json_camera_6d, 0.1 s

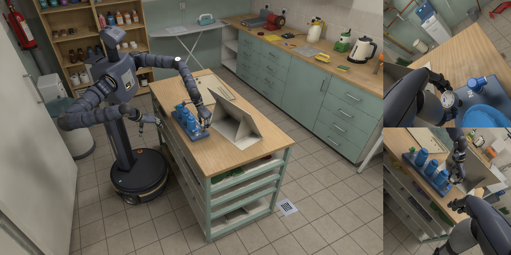R -234 14 1329, 6 77 63, 78 -43 46, 96, tips 15 -12 123, 21 106 124, 4 106 125, -13 107 122, -28 104 102. L 80 -16 1591, 5 77 64, -62 -48 62, 31, tips 16 -23 124, 24 -68 125, 6 -69 125, -10 -42 56, -22 -41 51. Base. Camera 1930, -5 -77 -63
{"right": {"position": [-0.234, 0.014, 1.329], "rotation": [-0.625, -0.465, 0.627, 0.778, -0.429, 0.459], "gripper": 0.096, "thumb": [0.015, -0.012, 0.123], "index": [0.021, 0.106, 0.124], "middle": [0.004, 0.106, 0.125], "ring": [-0.013, 0.107, 0.122], "little": [-0.028, 0.104, 0.102]}, "left": {"position": [0.080, -0.016, 1.591], "rotation": [-0.785, 0.429, -0.446, -0.617, -0.479, 0.625], "gripper": 0.031, "thumb": [0.016, -0.023, 0.124], "index": [0.024, -0.068, 0.125], "middle": [0.006, -0.069, 0.125], "ring": [-0.010, -0.042, 0.056], "little": [-0.022, -0.041, 0.051]}, "base": [0.000, 0.000, 0.000]}

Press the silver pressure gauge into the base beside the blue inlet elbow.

{"right": {"position": [-0.234, 0.014, 1.329], "rotation": [-0.625, -0.465, 0.627, 0.778, -0.429, 0.459], "gripper": 0.096, "thumb": [0.015, -0.012, 0.123], "index": [0.021, 0.106, 0.124], "middle": [0.004, 0.106, 0.125], "ring": [-0.013, 0.107, 0.122], "little": [-0.028, 0.104, 0.102]}, "left": {"position": [0.080, -0.006, 1.599], "rotation": [-0.785, 0.429, -0.446, -0.616, -0.478, 0.626], "gripper": 0.016, "thumb": [0.017, -0.044, 0.119], "index": [0.022, -0.057, 0.122], "middle": [0.006, -0.059, 0.122], "ring": [-0.010, -0.042, 0.056], "little": [-0.021, -0.041, 0.051]}, "base": [0.000, 0.000, 0.000]}
